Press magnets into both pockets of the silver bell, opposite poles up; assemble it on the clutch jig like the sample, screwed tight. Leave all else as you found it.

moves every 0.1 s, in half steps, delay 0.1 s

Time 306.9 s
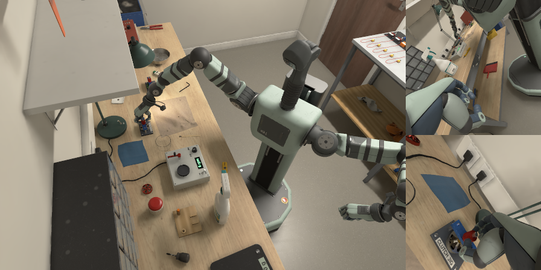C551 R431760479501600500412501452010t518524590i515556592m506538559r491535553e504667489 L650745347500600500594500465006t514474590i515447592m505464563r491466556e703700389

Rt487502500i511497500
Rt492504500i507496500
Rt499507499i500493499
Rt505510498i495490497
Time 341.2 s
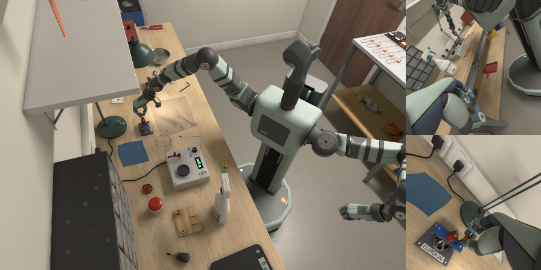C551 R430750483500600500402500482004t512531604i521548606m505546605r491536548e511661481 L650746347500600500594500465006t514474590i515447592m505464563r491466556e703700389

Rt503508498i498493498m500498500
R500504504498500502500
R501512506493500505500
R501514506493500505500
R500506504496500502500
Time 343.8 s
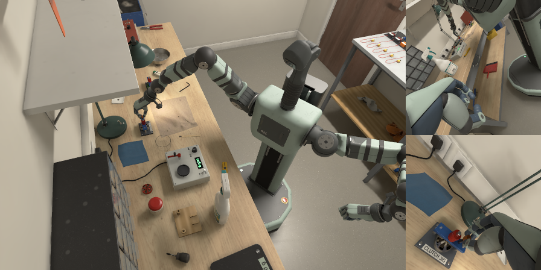C551 R430753483498600496402497483004t513530605i520548606m505546605r491536548e509662483 L650746347500600500594500465006t514474590i515447592m505464563r491466556e703700389

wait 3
R500500502
R500500504
R498502504
R498504504
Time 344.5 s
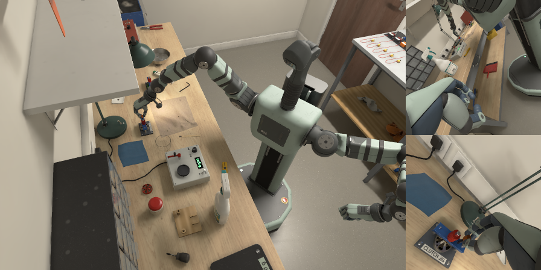C551 R430753484498600496402497483004t513530605i520548606m505546605r491536548e509662483 L650746347500600500594500465006t514474590i515447592m505464563r491466556e703700389

R500504502
hold
R502502502
R502504502
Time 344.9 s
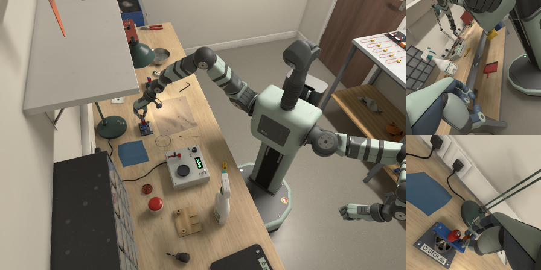C551 R429753484498600496402497483004t513530605i520548606m505546605r491536548e509663483 L650745347500600500594500465006t514474590i515447592m505464563r491466556e703700389

R500508502
R500510502
R502512502
R502512502
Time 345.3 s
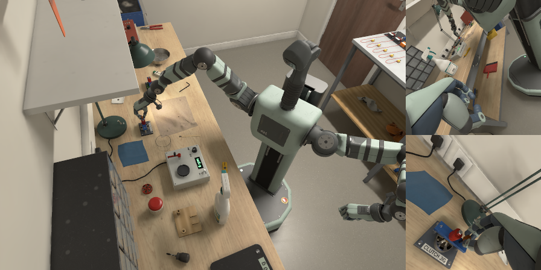C551 R429755484498600496402497483004t513530605i520548606m505546605r491536548e508664484 L650745347500600500594500465006t514474590i515447592m505464563r491466556e703700389

R500510502
R500510502
R502508500
R502506500
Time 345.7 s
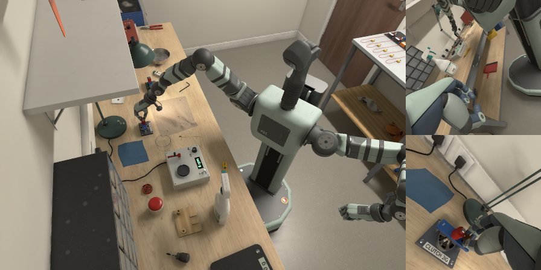C551 R429758484498600496402497483004t513530605i520548606m505546605r491536548e507665484 L650746347500600500594500465006t514474590i515447592m505464563r491466556e703700389

R500504502
R500504502
R500506502
R500506502
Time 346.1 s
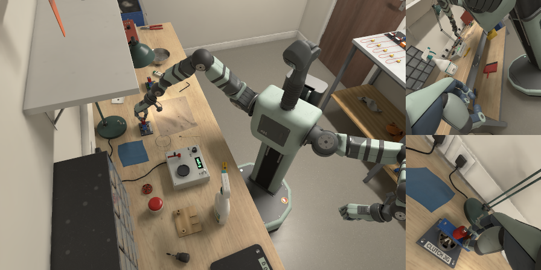C551 R429759484498600496402497483004t513530605i520547606m505546605r491536548e506665484 L650746347500600500594500465006t514474590i515447592m505464563r491466556e703700389

R500504502
R500500502
hold
hold
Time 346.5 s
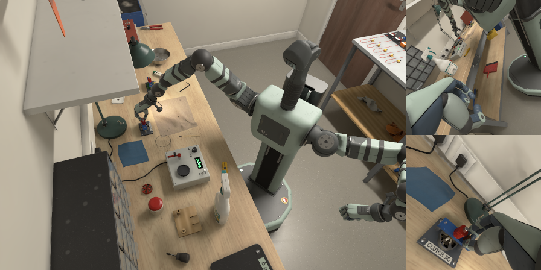C551 R429759484498600496402497483004t513530605i520547606m505546605r491536548e506666484 L650746347500600500594500465006t514474590i515447592m505464563r491466556e703700389

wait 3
Ri499494498
Rt501504499i500497499m500499500
Rt500499500i499500500m500501500
Ri499501500
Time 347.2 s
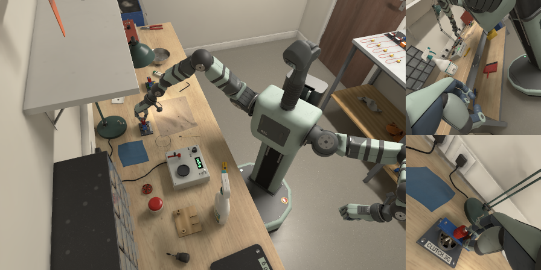C551 R429759484498600496402497483004t513530605i521547606m505546605r491536548e506666484 L650746347500600500594500465006t514474590i515447592m505464563r491466556e703700389

R502500500
Rt500499500i500501500m500502500
Ri500502500m500502500
Rt500495499i500506499m500506500r500500501
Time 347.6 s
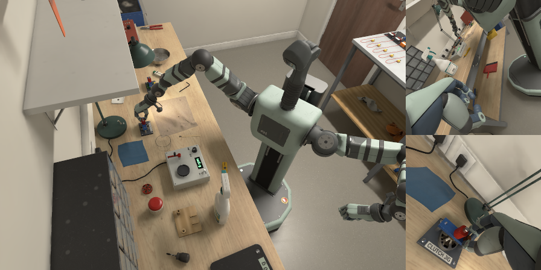C551 R429759484498600496402497483008t512528605i520549606m505548605r491536548e506665483 L650746347500600500594500465006t514474590i515447592m505464563r491466556e703700389

Rt500493499i500509499m500509500r500499504
Rt500495499i500506499m500507500
Rt500498500r500499504
Rr500499504
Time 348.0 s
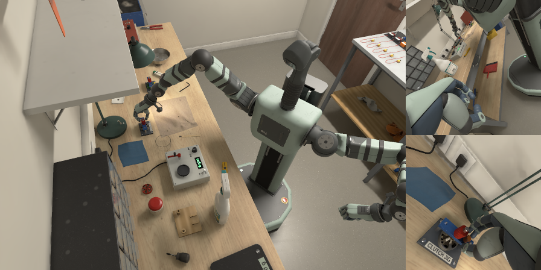C551 R429760484498600496402497483021t512522604i520556605m505555605r491535551e506665483 L650745347500600500594500465006t514474590i515447592m505464563r491466556e703700389

hold
Ri500499500
hold
hold
R505468505502500498500
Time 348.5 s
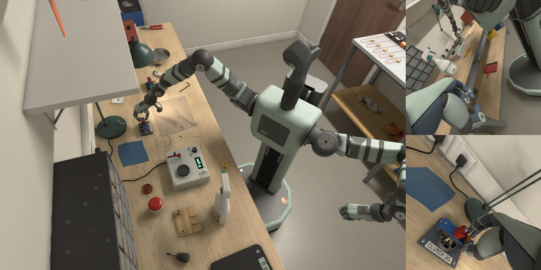C551 R429760484498600496402497483021t512522605i520556605m505556605r491534555e506665483 L650745347500600500594500465006t514474590i515447592m505464563r491466556e703700389

R515438510506500497500
R538440521e548462490
R563460532502500498500e547468479
R580474542e545474465
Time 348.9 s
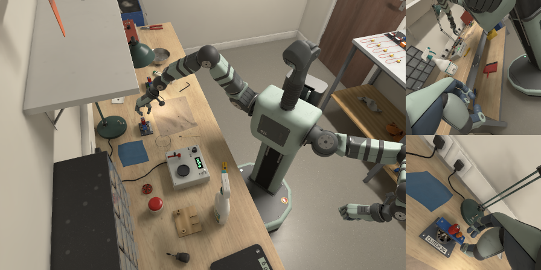C551 R435749487499600499402499482021t512522605i520556605m505556605r491534555e513660482 L650746347500600500594500465006t514474590i515447592m505464563r491466556e703700389

R587482545e539480458
R589486547e533488460
R583486544e524494467
R551490526e513496479
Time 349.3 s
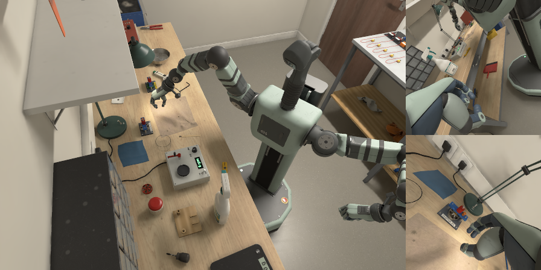C551 R454745496499600500402499483021t512522605i520556605m505556605r491534555e521655474 L650746347500600500594500465006t514474590i515447592m505464563r491466556e703700389

R517496510
hold
hold
hold
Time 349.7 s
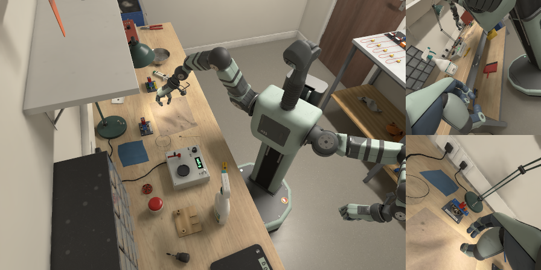C551 R459744498500600500402500482021t512522605i520555605m505556605r491534555e523655472 L650746347500600500594500465006t514474590i515447592m505464563r491466556e703700389

hold
R502500504
hold
R500500504
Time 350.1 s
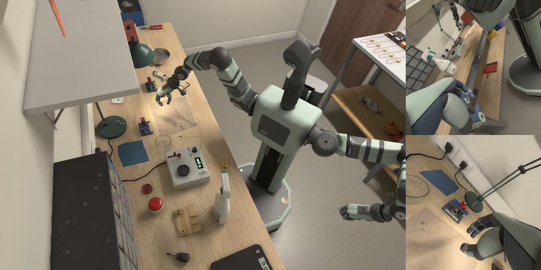C551 R459744498500600500402500482021t512522605i520555605m505556605r491534555e523655472 L650746347500600500594500465006t514474590i515447592m505464563r491466556e703700389

hold
hold
hold
hold
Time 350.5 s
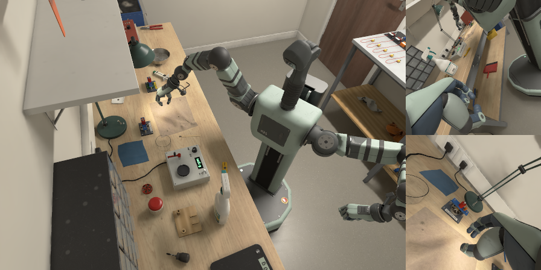C551 R458744498500600500402500482021t512522605i520555605m505556605r491534555e523655472 L650746347500600500594500465006t514474590i515447592m505464563r491466556e703700389

hold
hold
hold
hold
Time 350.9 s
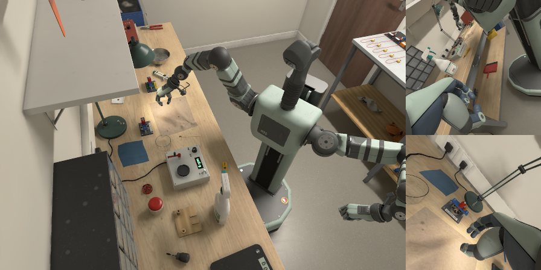C551 R459744498500600500402500482021t512522605i520555605m505556605r491534555e523655472 L650746347500600500594500465006t514474590i515447592m505464563r491466556e703700389

done
